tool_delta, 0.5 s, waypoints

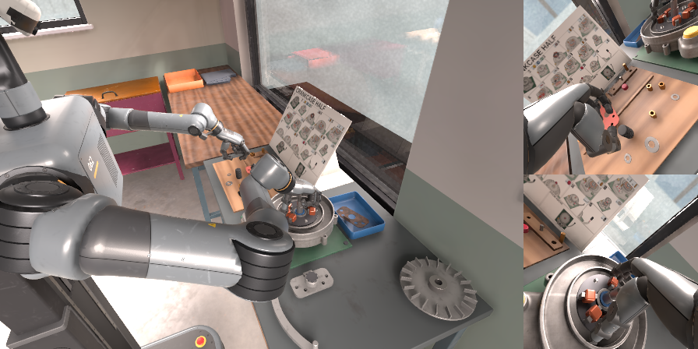R 70 608 666, 1 100 -1, 86 0 50, 96, tips 17 -13 122, 29 106 123, 6 107 125, -13 40 66. L -149 600 963, -1 100 0, -99 -1 -10, 12, tips 17 -26 108, 26 -66 109, 6 -44 75, -13 -40 67. Base. Camera 702, -5 58 82, 100 8 0

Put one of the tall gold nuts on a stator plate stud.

R500500472500500501500t500500500i500501500m500501500r500499499 L500500500501500499499t500500500i500500500m500500500r500500499 B500500500
